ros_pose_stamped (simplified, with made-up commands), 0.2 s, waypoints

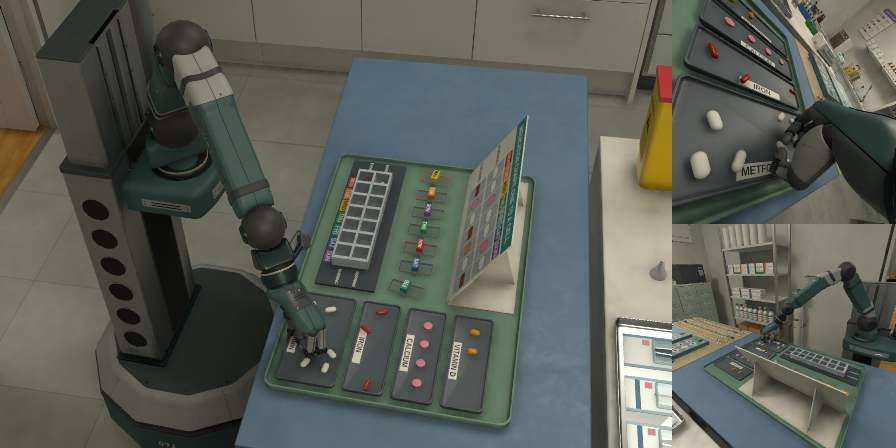R 460 -455 6, -8 -12 -99, 78 -62 1, 1, tips 18 34 106, 19 56 107, 6 43 71. Base. Camera 780 -1377 1275, -19 69 -70, 97 23 -3
pose: {position: {x: 0.4599, y: -0.4550, z: 0.0059}, orientation: {x: 0.899, y: 0.432, z: -0.063, w: 0.038}}
gripper: {position: 0.0006}
thumb: {thumb_x: 0.0180, thumb_y: 0.0343, thumb_z: 0.1058}
index: {index_x: 0.0190, index_y: 0.0564, index_z: 0.1075}
middle: {middle_x: 0.0061, middle_y: 0.0434, middle_z: 0.0709}
base: {forward: 0.0000, left: 0.0000, turn_left: 0.000}

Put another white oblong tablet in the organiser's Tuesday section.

pose: {position: {x: 0.4599, y: -0.4550, z: 0.0148}, orientation: {x: 0.900, y: 0.430, z: -0.061, w: 0.039}}
gripper: {position: 0.0000}
thumb: {thumb_x: 0.0182, thumb_y: 0.0365, thumb_z: 0.1047}
index: {index_x: 0.0195, index_y: 0.0533, index_z: 0.1060}
middle: {middle_x: 0.0061, middle_y: 0.0434, middle_z: 0.0685}
base: {forward: 0.0001, left: 0.0000, turn_left: -0.001}
